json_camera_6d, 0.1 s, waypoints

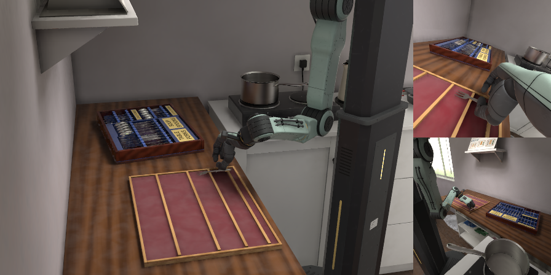R 35 94 1761, -37 83 42, -22 -51 83, 5, tips 22 39 129, 24 74 131, 8 52 89, -13 48 79. Base. Camera 813, 0 -92 -39
{"arm": {"position": [0.035, 0.094, 1.761], "rotation": [-0.903, -0.218, -0.370, -0.216, -0.515, 0.830], "gripper": 0.005, "thumb": [0.022, 0.039, 0.129], "index": [0.024, 0.074, 0.131], "middle": [0.008, 0.052, 0.089], "ring": [-0.013, 0.048, 0.079]}, "base": [0.000, 0.000, 0.000]}

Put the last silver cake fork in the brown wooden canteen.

{"arm": {"position": [0.036, 0.098, 1.761], "rotation": [-0.907, -0.212, -0.365, -0.216, -0.509, 0.833], "gripper": 0.004, "thumb": [0.022, 0.040, 0.129], "index": [0.024, 0.073, 0.131], "middle": [0.008, 0.052, 0.089], "ring": [-0.013, 0.048, 0.079]}, "base": [0.000, 0.000, 0.000]}
